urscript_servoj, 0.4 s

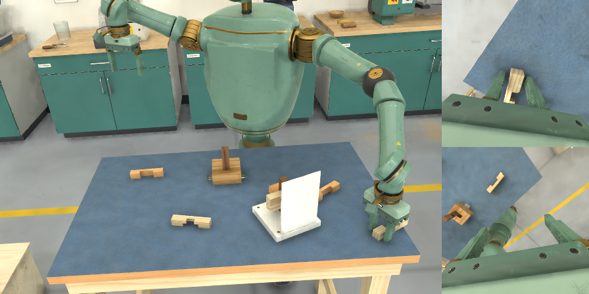R joints 146 57 -119 109 -101 117 -172, 412 -300 365, 0 0 -100, 0 -100 0, 110. L joints 87 60 -116 50 129 -72 -26, 477 590 17, -1 1 -100, -53 -85 0, 40. Torso joints 339. Base. Camera 1356 612 785, -74 -44 -51, -48 88 -6
servoj([2.5553, 0.9969, -2.0840, 1.9084, -1.7632, 2.0391, -3.0095]) # right
rq_move(0) # right
servoj([1.5231, 1.0479, -2.0245, 0.8706, 2.2600, -1.2638, -0.4533]) # left
rq_move(162) # left
set_torso([0.339])
set_base([0.000, 0.000, 0.0000])

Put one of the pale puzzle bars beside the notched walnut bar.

servoj([1.5211, 1.0458, -2.0236, 0.8675, 2.2605, -1.2632, -0.4543]) # left
rq_move(255) # left
set_base([0.000, 0.000, 0.0003])
